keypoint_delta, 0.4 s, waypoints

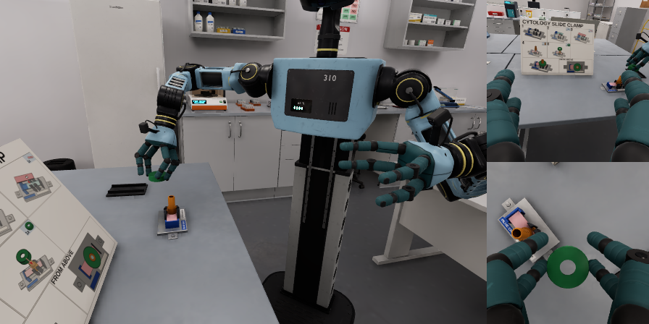R -247 287 726, -17 91 -39, -92 -1 39, 41, tips 19 -29 131, 19 29 131, -19 31 131, -19 -31 131. L 203 152 421, -99 12 -8, -9 -7 99, 112, tips 19 66 131, 19 -66 131, -19 -66 131, -19 66 131. Base. Camera 1256, 1 32 95, 100 -3 0

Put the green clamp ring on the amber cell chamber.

R543506436539499506522500472t500500500i500501500m500482496r500518496 L500500500500500499500500499 B500500500
